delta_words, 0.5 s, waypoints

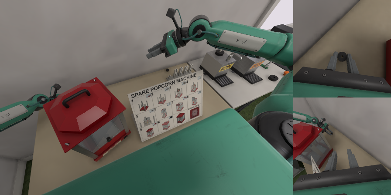R 17 306 469, -80 57 16, 19 0 98, 30. L -446 631 423, 41 74 53, 78 1 -62, 26. Base. Head -24 54. Camera 676, 0 81 59, 100 0 0

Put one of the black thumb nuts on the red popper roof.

R right 0 L right 74 up 184 near 22 cw 17 close 26 B500500500
